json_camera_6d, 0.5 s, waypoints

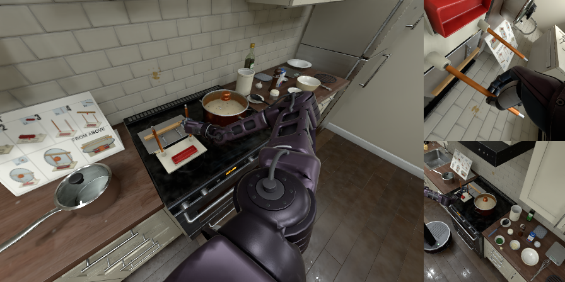R -111 -92 663, -36 -60 72, -93 26 -25, 7, tips 12 29 104, 20 48 105, 5 49 105, -8 36 47, -17 33 45. Base. Camera 578, 0 -67 -74
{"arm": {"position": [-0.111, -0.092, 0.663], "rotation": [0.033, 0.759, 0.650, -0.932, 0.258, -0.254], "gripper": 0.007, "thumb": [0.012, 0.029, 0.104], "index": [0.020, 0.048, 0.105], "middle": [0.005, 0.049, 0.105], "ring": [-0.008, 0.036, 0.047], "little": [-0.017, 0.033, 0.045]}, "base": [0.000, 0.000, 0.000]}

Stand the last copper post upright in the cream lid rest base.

{"arm": {"position": [-0.111, -0.086, 0.668], "rotation": [0.032, 0.759, 0.651, -0.932, 0.258, -0.254], "gripper": 0.000, "thumb": [0.014, 0.044, 0.099], "index": [0.018, 0.041, 0.103], "middle": [0.004, 0.043, 0.103], "ring": [-0.009, 0.035, 0.047], "little": [-0.017, 0.033, 0.045]}, "base": [0.000, 0.000, -0.001]}
